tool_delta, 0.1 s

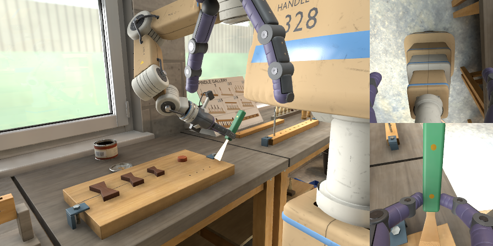R 129 218 784, 77 54 34, 41 -1 -91, 15, tips 0 -16 146, 0 16 146. L 49 23 295, 0 100 0, -53 0 85, 126, tips 0 75 146, 0 -74 147. Base. Camera 338, -1 22 98, 100 4 0

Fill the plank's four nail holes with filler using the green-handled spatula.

R487502509500500500485t500523490i500465480 L501500500 B500500500
